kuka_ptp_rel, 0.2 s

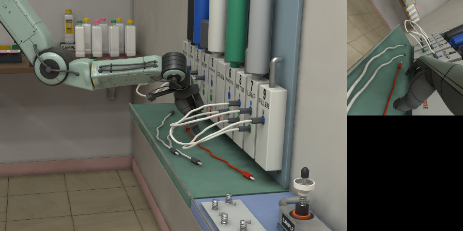R joints 22 29 70 45 -83 -106, 716 -97 51, 42 -2 -91, 22 97 8, 57, tips 20 4 149, 20 107 150, 8 52 89, -13 48 79. Torso joints 690. Camera 159 -1747 552, 27 93 -26, 96 -28 2

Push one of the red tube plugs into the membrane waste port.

PTP_REL {A1 -0.55, A2 -1.00, A3 3.10, A4 -0.57, A5 0.65, A6 9.30}
GRIP(43.3)
SET_thumb({thumb_x 0.0, thumb_y 5.8, thumb_z -5.1})
SET_index({index_x 0.0, index_y -6.6, index_z -8.1})
